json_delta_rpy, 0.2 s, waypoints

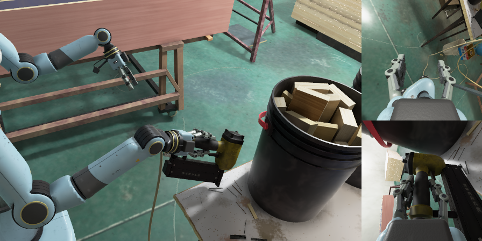R 638 -394 939, 90 -1 -44, -40 -43 -81, 35. L 582 80 858, 30 -59 -75, -43 -78 45, 75. Camera 162 -917 1645, 43 62 -66, 86 -49 10

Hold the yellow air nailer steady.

{"right": {"position": {"x": 66.8, "y": 76.8, "z": 10.0}, "rotation": {"roll": 5.3, "pitch": -1.2, "yaw": -14.1}, "grip": 0.00}, "left": {"position": {"x": 16.2, "y": -32.3, "z": 10.0}, "rotation": {"roll": -7.6, "pitch": -5.9, "yaw": -3.7}, "grip": 0.67}}
